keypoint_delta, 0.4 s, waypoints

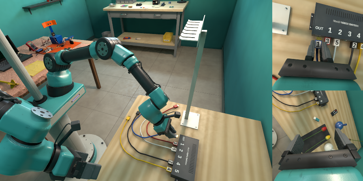R -184 461 211, 66 74 14, 65 -47 -60, 94. L 131 690 460, 60 76 -25, -39 0 -92, 19. Camera 736, -5 64 77, 100 8 0

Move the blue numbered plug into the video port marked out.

R500500500 L502521502508500516494500482
